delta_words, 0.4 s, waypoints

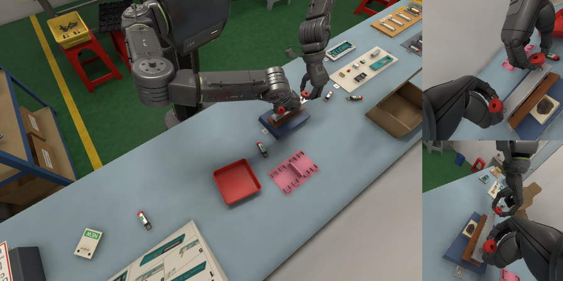R 237 554 406, 0 100 0, 91 0 42, 21, tips 12 22 104, 20 54 105, 5 57 105, -8 33 49, -17 33 45. L 340 554 476, 0 100 0, -44 0 90, 22, tips 13 -21 104, 21 -55 105, 6 -56 105, -8 -33 50, -18 -33 45. Base. Camera 675, -1 89 46, 100 1 0

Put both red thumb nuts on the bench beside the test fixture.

R up 3 away 1 tipaway 0 close 15t500512497i499493498m500494498r499501499l500500499 L up 3 away 1 tipaway 0 close 15t501484495i498509498m500508497r500499497l500498497 B500500500
